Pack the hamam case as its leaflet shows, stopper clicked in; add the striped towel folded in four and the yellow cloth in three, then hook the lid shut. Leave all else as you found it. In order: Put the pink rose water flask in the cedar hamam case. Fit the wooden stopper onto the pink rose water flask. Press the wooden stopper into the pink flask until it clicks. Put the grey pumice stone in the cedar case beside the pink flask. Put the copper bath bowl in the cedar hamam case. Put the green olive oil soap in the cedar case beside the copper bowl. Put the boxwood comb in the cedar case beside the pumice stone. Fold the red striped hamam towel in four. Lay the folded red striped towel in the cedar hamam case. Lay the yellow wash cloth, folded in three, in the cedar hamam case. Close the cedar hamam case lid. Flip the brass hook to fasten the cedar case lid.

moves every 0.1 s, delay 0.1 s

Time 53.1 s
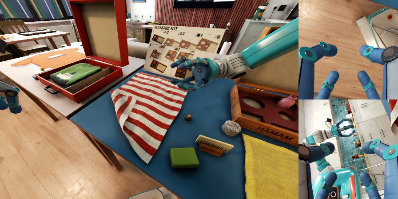C542 R523538321403500476522545414055t500466623i534500623m500534623r466500623e609481304 L423539282500600500585500552046t500530623i530500623m500471623r471500623e380437250 E486542

B500499451
R501499499 L501499500 B500497441
R501500500 B500496434
L501499501 B500494429
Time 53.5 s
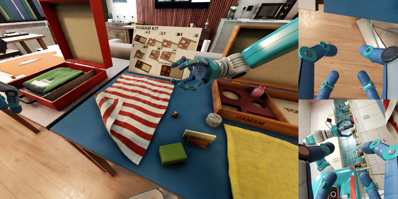C542 R523538321403501476521545414055t500466623i534500623m500535623r466500623e610481304 L423539282500600500585500552046t500530623i530500623m500471623r471500623e380437251 E486542

B500491429
B500489431
B500487438
B499484449
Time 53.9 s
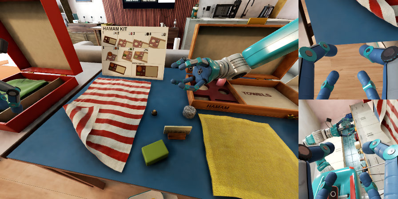C542 R523538321403501476521545414055t500466623i534500623m500534623r466500623e609481304 L423539282500600500585500552046t500530623i530500623m500471623r471500623e380437251 E486542

B499482459
B498480470
R500499501 L500499500 B497478484
hold
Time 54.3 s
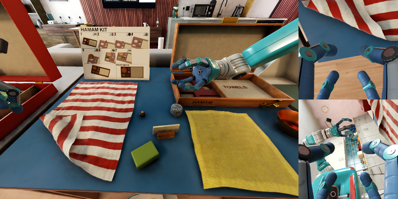C543 R523538321403500476521545413055t500466623i534500623m500535623r466500623e609481303 L423539282500600500585500552046t500530623i530500623m500471623r471500623e380437250 E486542

hold
L500498498
R500499500
hold
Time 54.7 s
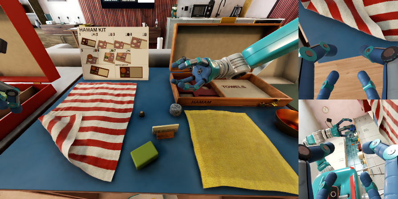C542 R523538321403501476521545414055t500466623i534500623m500535623r466500623e609481304 L423539282500600500585500552046t500530623i530500623m500471623r471500623e380437251 E486542

hold
hold
hold
hold
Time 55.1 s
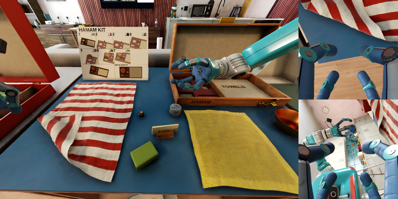C542 R523538321403501476521545414055t500466623i534500623m500535623r466500623e609481304 L423539282500600500585500552046t500530623i530500623m500471623r471500623e380437251 E486542

R500495499 L506501502t500501500i501500500m500499500r499500500 B500500500
R500491499 L513503505
R499492502 L523507512
R500493499 L534510515
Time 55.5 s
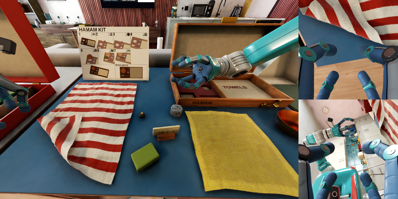C543 R523536321403501476522545413055t500466623i534500623m500535623r466500623e610479303 L429541285500600500585500552047t500530623i530500623m500470623r470500623e384438255 E486542

L542512517
R499498500 L544514521e538515534
R498500502 L545516523e542516532
R499500501 L546515522
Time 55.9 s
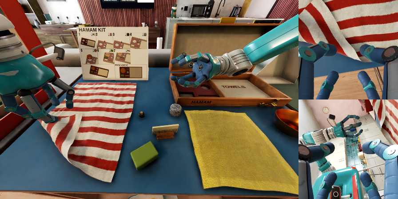C542 R522535321403501476521545413055t500466623i534500623m500535623r466500623e610479304 L447548294500600499585500552047t500530623i531500623m500470623r470500623e400445270 E486542

R499500499 L546515521
R499501499 L546515521
R499502500 L545516522
R499503500 L546517522501500500500
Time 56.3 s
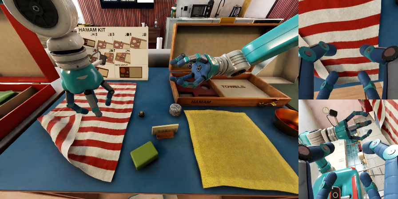C542 R522536322403500476521545414055t500466623i534500623m500535623r466500623e609480304 L468555304500600499585501553047t500530623i531500623m500470623r470500623e417456279 E486542

R499503500 L545517521
R499502500 L544517520
R499502500 L541517520
R499502500 L536516517
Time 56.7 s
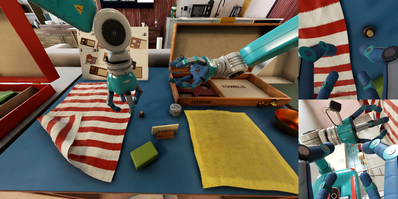C542 R521538322403500476521545414055t500466623i534500623m500535623r466500623e608481305 L487563313500600499585500553047t500530623i531500623m500470623r470500623e435469282 E486542

R500502499 L525513512
L513509507501499500500
R500499499 L505504503
hold
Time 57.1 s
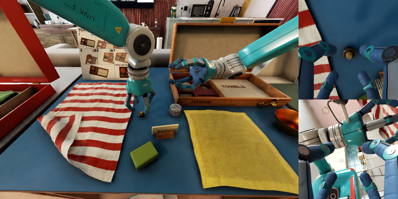C542 R521539322403500476521545414055t500466623i534500623m500535623r466500623e608482305 L494568316500600499585500553047t500531623i531500623m500470623r470500623e444476281 E486542

hold
L500498499
L500499499t500495500i496500500m500504500r504500500
L500501497t500494500i495500500m500505500r505500500
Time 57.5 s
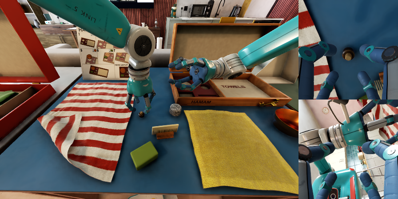C542 R521538322403500476521545414055t500466623i534500623m500535623r466500623e608482305 L494568316500600500585500553046t500529623i530500623m500470623r470500623e444476281 E486542

L500505495t500494500i495500500m500505500r505500500
L499511494t500496500i495500500m500505500r505500500
L499515494t500495498i494500498m500507498r507500498
L500514496t500487495i483500493m500518493r518500493
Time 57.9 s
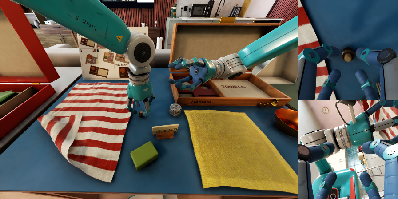C542 R521538322403500476521545414055t500466623i534500623m500535623r466500623e608482305 L494573314500600500585500553032t500522623i524500623m500477623r477500623e444479281 E486542

L501509498t500500501i499500500m500501500r501500500
L500504499t500504502
hold
hold
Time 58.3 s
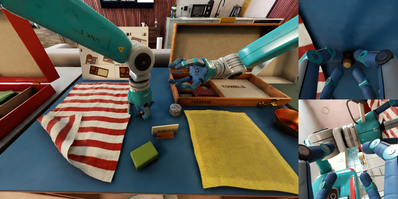C542 R521538322403500476521545414055t500466623i534500623m500535623r466500623e608482305 L494576314500600500585500553029t500522623i521500622m500479622r479500622e444481281 E486542

hold
Lt500495500i497500501m500503501r503500501
Li496500500m500504500r504500500
Lt500494500i495500500m500505500r505500500
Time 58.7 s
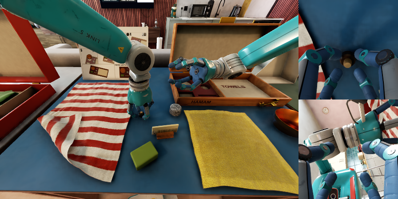C542 R521538322403500476521545414055t500466623i534500623m500535623r466500623e608482305 L494576314500600500585500553025t500519623i520500623m500480623r480500623e444481281 E486542

Lt500494500i495500500m500506500r506500500
Lt500494500i495500500m500505500r505500500
Lt500494500i495500500m500505500r505500500
Lt500498500i494500500m500506500r506500500
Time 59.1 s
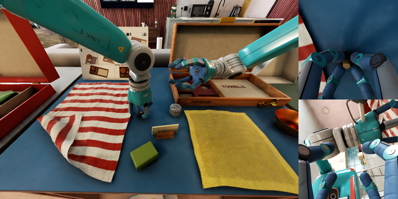C542 R521538322403500476521545414055t500466623i534500623m500535623r466500623e608482305 L494576314500600500585500553014t500513624i516500624m500485624r486500623e444481281 E486542

Lt500500499i500500499m500501499
Li500500499r506500500
Lt500494498i493500497m500507497r505500497
Lt500494498i492500497m500508497r505500496
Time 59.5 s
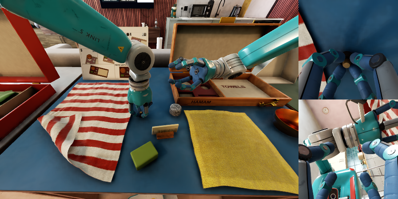C542 R521538322403500476521545414055t500466623i534500623m500535623r466500623e608482305 L494576314500600500585500553012t500512623i515500623m500486623r490500624e444481281 E486542

hold
hold
hold
Lr503500499
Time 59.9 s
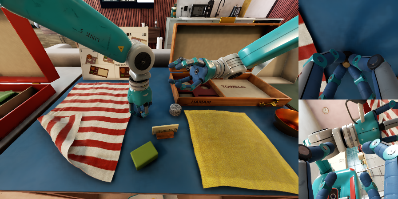C542 R521538322403500476521545414055t500466623i534500623m500535623r466500623e608482305 L494576314500600500585500553010t500510623i515500624m500487623r491500622e444481281 E486542

hold
hold
hold
R499499499 L500494499500500499500
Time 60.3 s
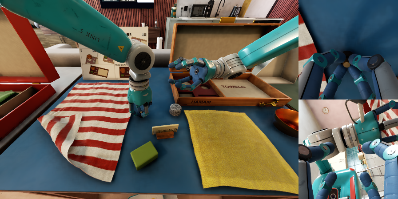C542 R521538322403500476521545414055t500466623i534500623m500535623r466500623e608482305 L494575314500600500585500553009t500510623i514500623m500488623r490500622e444481281 E486542

R497499499 L500486499501500497500
R495499498 L499474500502500491500
R494498497 L498464499504500484500
R493498497 L497462499506500477500e449472500
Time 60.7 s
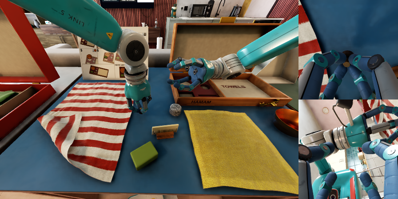C542 R520539322403500476521545413055t500466623i534500623m500535623r466500623e607482305 L494566314513599503584487553008t500510623i513500623m500489623r491500622e434473282 E486542

R493498497 L497465498507501472500
R494499497 L497471498507500470500
R494499498 L497476498507500470500
R493499498 L497480498507501470500
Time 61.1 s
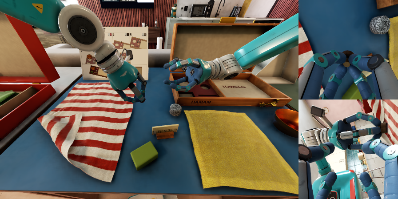C542 R517539321403500476522545414055t500466623i534500623m500535623r466500623e606483306 L493552314553584514570448549008t500510623i513500623m500489623r491500622e410471278 E486542

R493498498 L498482498507500470500
R493498497 L498484499507500470500
R493498497 L499486499507500470500
R493499497 L498487499507500470500
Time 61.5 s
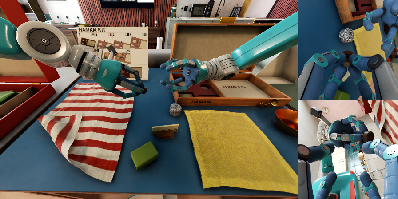C542 R514539320403500476522545414055t500466623i534500623m500535623r466500623e604483306 L493545314584550521539418542008t500510623i513500623m500489623r491500622e392496263 E486542

R494499498 L499488499507500471500
R494499498 L500490499507500473500
R494498498 L500491499507500475500
R494498497 L500493499505500482500
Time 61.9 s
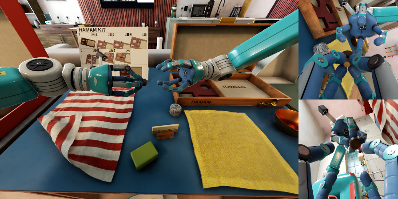C542 R511539320403501476521545414055t500466623i534500623m500535623r466500623e603484307 L492539315597511524502406533008t500510623i513500623m500489623r491500622e398525244 E486542

R494499497 L500495499503500489500
R494499498 L501497499502500495500
R494499498 L501499499501500498500
R495498498
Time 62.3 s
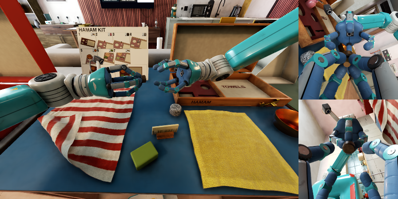C542 R508539319403501476522545414055t500466623i534500623m500535623r466500623e602485307 L492538315597500524492405530008t500510623i513500623m500489623r491500622e402530240 E486542

R496499498
hold
hold
hold
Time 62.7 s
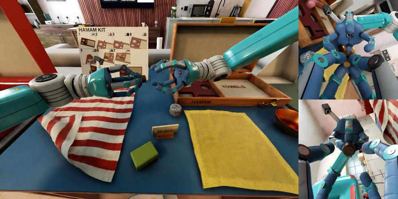C542 R507539319403501476522545414055t500466623i534500623m500535623r466500623e601485307 L492538315597500524492405530008t500510623i513500623m500489623r491500622e402530240 E486542

R495499498t500505500i495500500m500495500r505500500
R489500497
R484500496t500505500r505500500
R484499496t500505500i496500500m500496500r505500500
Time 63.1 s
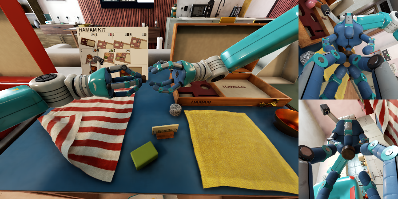C542 R503539318403501476522545413046t500471623i530500623m500530623r470500623e599486308 L492538315597500524492405530008t500510623i513500623m500489623r491500622e402530240 E486542

R485498496t500505500i496500500m500496500r505500500
R488498496t500505500i496500500m500496500r506500500
R493499497t500505500i496500500m500496500r506500500
Rt500505500i496500500m500496500r506500500
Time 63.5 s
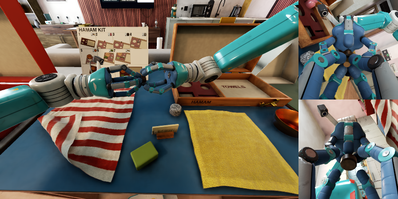C542 R497539317403501476522545414036t500477623i526500623m500526623r476500623e596487309 L492538315597500524492405530008t500510623i513500623m500489623r491500622e402530240 E486542

Rt500505500i496500500m500496500r506500500
Rt500505500i496500500m500496500r506500500
Rt500505500i496500500m500496500r506500499
Rt500505500i495500500m500496500r506500499
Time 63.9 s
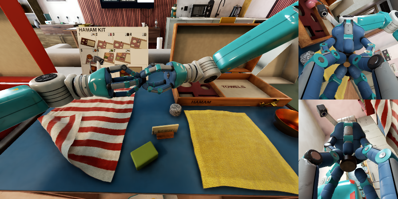C542 R497539317403501476522545413026t500482623i521500623m500522623r483500623e596487309 L492538315597500524492405530008t500510623i513500623m500489623r491500622e402530240 E486542

Rt500499500i495500500m500496500r505500500
Ri495500500m500495500r501500500
Ri500500499m500495500r500500499 L500498500
Ri500500499m500495500r500500499
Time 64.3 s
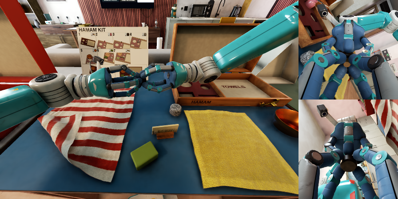C542 R497539317403501476522545413022t500481623i519500624m500517623r484500624e596487309 L492538315597500524492405530008t500510623i513500623m500489623r491500622e402530240 E486542

Rt500501500i498500500m500499500r502500500 Li496501499m500503499r503501499
Rt500505498i493500498m500495497r507500497 Lt500499500i499500500m500501500r501500500
Rt500508497i489500496m500491495r511500495 Lt500501500i501500500m500499500r499500500
Lt500502500i502500500m500498500r497500500
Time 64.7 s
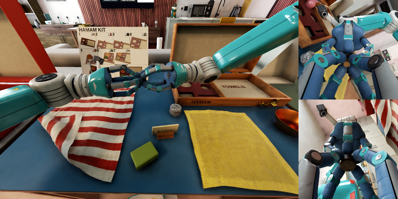C542 R497539317403501476522545413019t500482623i518500623m500515622r485500623e596487309 L492538315597500524492405530009t500511623i514500624m500488623r490500623e402530241 E486542

Rt500507497 Lt500504500i503500500m500497500r496500500
Ri489500496 Lt500505500i505500500m500495500r495500500
Ri489500495 Lt500512500i512500500m500488500r487500501
Rm500493497 Lt500519500i519500500m500481500r480500501
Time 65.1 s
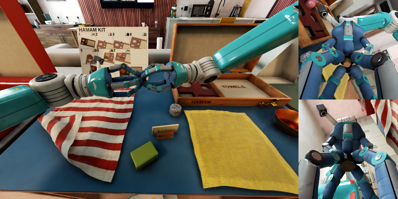C542 R497539317403501476522545413019t500482623i517500623m500514622r486500623e596487309 L492538315597500524492405530022t500518623i519500623m500483623r484500622e402530241 E486542

Lt500517500i515500500m500483500r482500501
Rr510500496 Lr488500500
Rm500492496r510500495
Rt500508496i488500494r511500495
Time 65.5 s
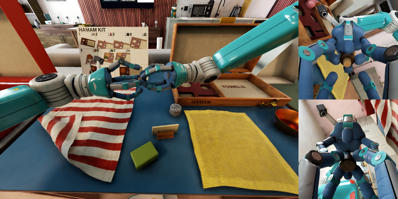C542 R497539317403501476522545413019t500482623i517500623m500515622r486500623e596487309 L492538315597500524492405530054t500534623i534500623m500466623r467500623e402530240 E486542

hold
hold
R501498500m500491496 L499499499
R507498501i487500494r512500494 L494499498
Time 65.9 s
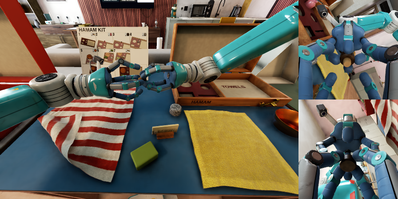C542 R498539317403501476522545413018t500483623i517500623m500514622r486500623e596487309 L492538315597500524492405530055t500534623i534500623m500466623r466500623e402530240 E486542

R513499503 L488498496
R518501510500502498500 L480498494
R519502520500507495500t500509496i486500493 L473498491499500502500
R511505534500514490500m500490496r513500494 L467498487497500511500
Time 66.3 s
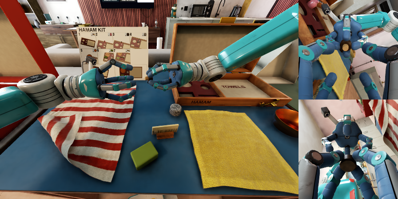C542 R504540322402504481519544412018t500483623i517500623m500514622r486500623e600485308 L483538313597501524494405530055t500534623i534500623m500466623r466500623e396529237 E486542

R502508546499520485500 L465497484495500521500
R501509552498523482500 L463497481494500526500
R507510551496523481500 L463497480493501528500
R514509549495524480500 L463496480493501529500
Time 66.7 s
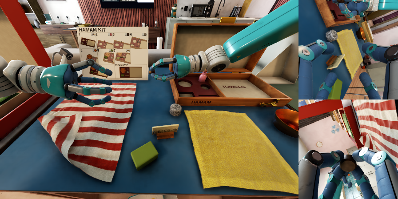C542 R507545344405528511501539408018t500483623i517500623m500514623r486500623e601480308 L468539305590538522527412538055t500534623i534500623m500466623r466500623e375506237 E486542

R519509546494524480500 L462496481493500529500
R524507540492524481500 L462496480492500528500
R529506536490524481500 L462496480492500529500
R533505529488523481500 L463497480492500529500
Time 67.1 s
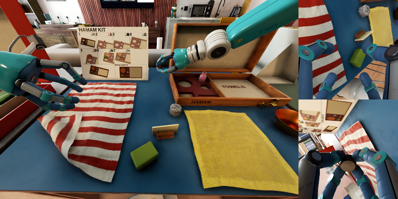C542 R517549363426556537477530407018t500483623i517500623m500514623r486500623e601474309 L451539296565574516561436547055t500534623i534500623m500466623r466500623e366479239 E486542

R534504521487521481500 L464497481493500528500
R532501513487518483500e477460508 L467498483493500526500e499483501
R530498508488517485500e473459507 L471498485494500524500e501479506
R531495503487517486500e485471502 L473498485494500522500
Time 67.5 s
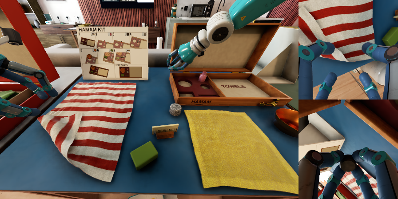C542 R532551369455579541457520412018t500483623i517500623m500514623r486500623e594458311 L435538289531595508580469552055t500534623i534500623m500466623r466500623e366468240 E486542

R534493496484517485500e500484498 L473497485494500522500
R537492487480517484500e505487496 L476499486495500520500
R535486480478516484500 L483498490497500515500
R534482477478515485500i485500492r513500493 L490499494498500509500
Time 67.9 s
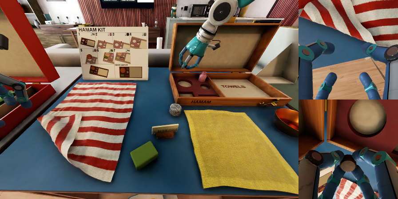C542 R548548364483596523439508421018t500483623i517500623m500514623r486500623e595451310 L424538283503600501584497553055t500534623i534500623m500466623r466500623e367462242 E486542

R534480478479513486500 L496499497
R535483488482509489500
R533491509490505494500
R532501525
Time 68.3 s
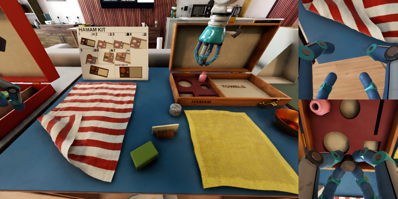C542 R563542360499600500429500429018t500483623i517500623m500514623r486500623e597449309 L423538283500600501585500553055t500534623i534500623m500466623r466500623e367462242 E486542

R531504531500500499500
R528506530
R521510526
R514513520
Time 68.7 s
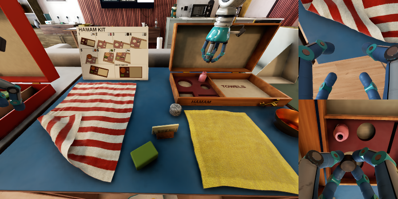C542 R574545373500600500429500429018t500483623i517500623m500514623r486500623e595460311 L423538283500600501585500553055t500534623i534500623m500466623r466500623e367462242 E486542

R507514513
R502511506
R500505502
hold
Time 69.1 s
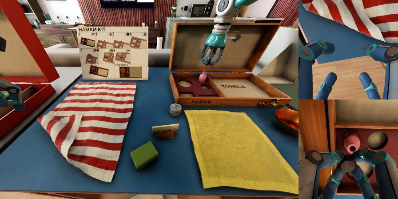C542 R576550377500600500429500429018t500483623i517500623m500514623r486500623e591466313 L423539283500600500585500553055t500534623i534500623m500466623r466500623e367462242 E486542

hold
R499502497
R499506495
R500510494
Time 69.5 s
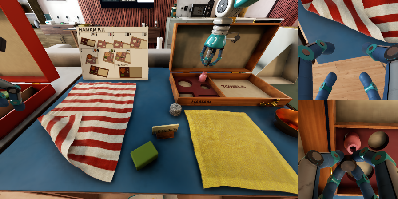C542 R575552376500600500429500429018t500483623i517500623m500514623r486500623e592467313 L423539283500600500585500553055t500534623i534500623m500466623r466500623e367462242 E486542

R500511494
R499510495
R499507497
R500506498
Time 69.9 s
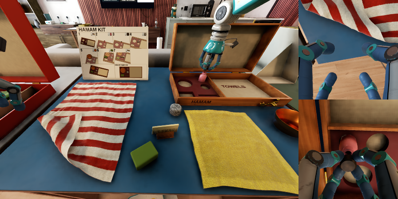C542 R575556374500600500429500429018t500483623i517500623m500514623r486500623e592469313 L423539283500600500585500553055t500534623i534500623m500466623r466500623e367462242 E486542

R500505499
R500504499
R500502499
hold
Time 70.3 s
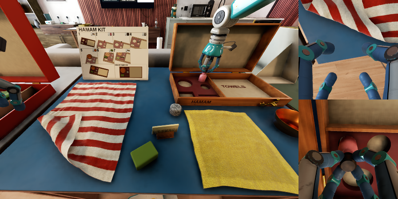C542 R575559374500600500429500429018t500483623i517500623m500514623r486500623e591471313 L423539283500600500585500553055t500534623i534500623m500466623r466500623e367462242 E486542

hold
hold
Rt500504498i492500496m500496498r507500497
Rt500501500i499500500m500499500r501500500
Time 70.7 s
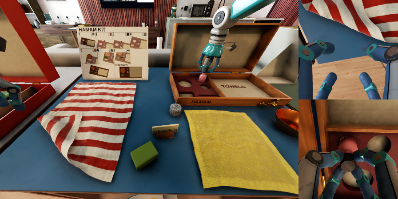C542 R575559374500600500429500429019t500483623i517500623m500514623r486500623e591471313 L423539283500600500585500553055t500534623i534500623m500466623r466500623e367462242 E486542

Rt500499500i501500500m500501500r499500500
Rt500497500i502500500m500503500r497500500
Ri502500499
hold
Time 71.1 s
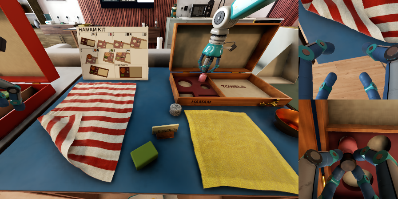C542 R575559374500600500429500429024t500480623i519500623m500517623r483500623e591471313 L423539283500600500585500553055t500534623i534500623m500466623r466500623e367462242 E486542

Ri501500500m500503500r496500500
Rm500503500
hold
Rm500502500
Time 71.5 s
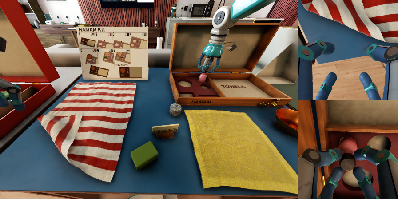C542 R575559374500600500429500429027t500479623i520500623m500520623r480500623e591471313 L423539283500600500585500553055t500534623i534500623m500466623r466500623e367462242 E486542

R500496500
R500490500
R500486499
R500485499
